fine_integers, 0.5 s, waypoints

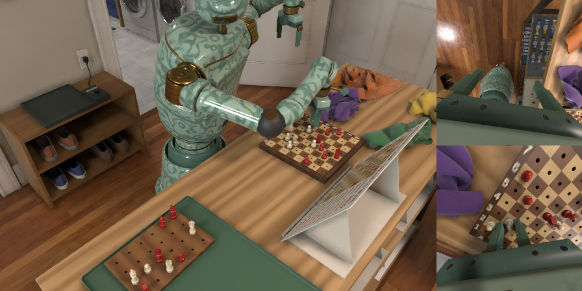R 519 36 831, 0 0 -100, 56 -83 0, 24. L 263 428 946, 0 0 -100, 89 -46 1, 110. Base. Camera 742 -1084 1630, -38 67 -64, 88 47 -3
51931,3572,83120,29992,9207,-6,2432,26290,42835,94637,26846,16228,40,11000,0,0,0

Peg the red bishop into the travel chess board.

50992,-3159,86536,29972,9200,11,2432,26285,42838,94636,26845,16227,51,11000,-5,-3,-1
